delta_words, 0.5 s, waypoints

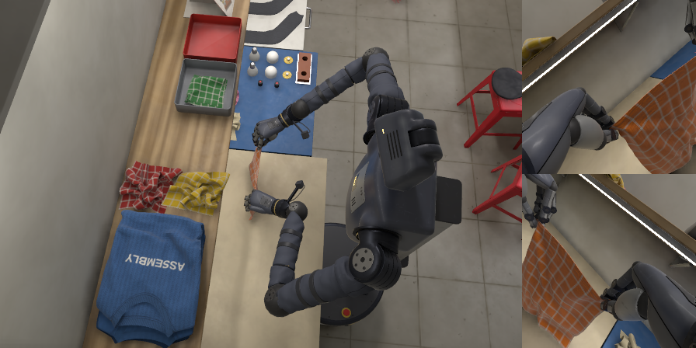R 18 1544 782, -35 92 -20, -85 -40 -34, 0, tips 14 42 125, 21 52 126, 4 48 126, -12 47 121, -28 49 110. L -10 1543 554, -35 92 20, 85 40 -34, 0, tips 13 -37 126, 19 -49 125, 5 -47 125, -13 -47 122, -27 -49 109. Base. Camera 1784, 1 92 39, 100 -1 0

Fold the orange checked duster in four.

R right 40 down 31 near 4 cw 1 tipleft 2t503524490i498485494m501493496r500500500l500501500 L right 40 down 31 near 5 ccw 1 tipleft 3t504473489i500514494m500504498r500499500l500500500 B500500500
